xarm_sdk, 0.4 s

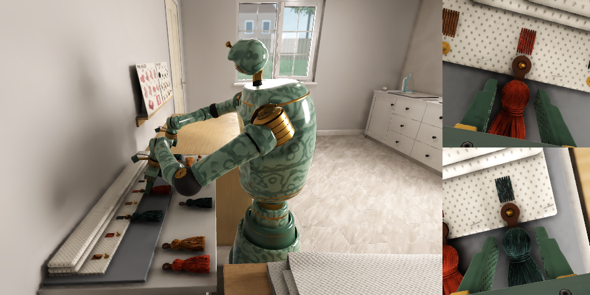R 557 -316 819, 34 -1 -94, -3 -100 0, 43. L 562 36 819, 33 0 -94, -1 -100 0, 43. Base. Camera 272 896 1350, -3 -93 -37, -100 4 -1
right.set_servo_cartesian([557.0, -316.2, 819.4, 180.0, -19.6, -1.5])
right.set_gripper_position(335)
left.set_servo_cartesian([561.8, 35.8, 818.7, 180.0, -19.3, -0.6])
left.set_gripper_position(335)
base.move(0.0, 0.0, 0.0)

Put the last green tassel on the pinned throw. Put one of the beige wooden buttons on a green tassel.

right.set_servo_cartesian([518.4, -323.5, 848.9, 180.0, -19.7, -15.9])
right.set_gripper_position(265)
left.set_servo_cartesian([526.4, 52.2, 848.0, 179.9, -19.3, -1.1])
base.move(-0.2, 0.0, 0.0)
